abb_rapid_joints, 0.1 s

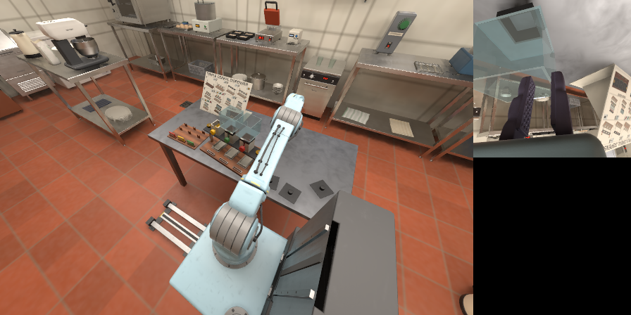R joints 89 69 10 44 -7 62 -71, 175 -748 147, 30 -23 -93, 60 80 0, 20. Torso joints 534. Base. Camera -20 119 777, 34 -55 -76, -85 -52 0
MoveAbsJ [88.6,69.3,9.9,43.6,-7.4,61.9,-71.1], vmax, fine, tool0;
g_MoveTo 20.0;
Set_torso [533.6];
Set_base [0.0,0.0,0.0];

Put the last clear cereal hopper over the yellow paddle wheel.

MoveAbsJ [88.6,70.4,10.1,43.4,-7.1,60.8,-71.0], vmax, fine, tool0;
Set_base [0.1,0.0,0.0];
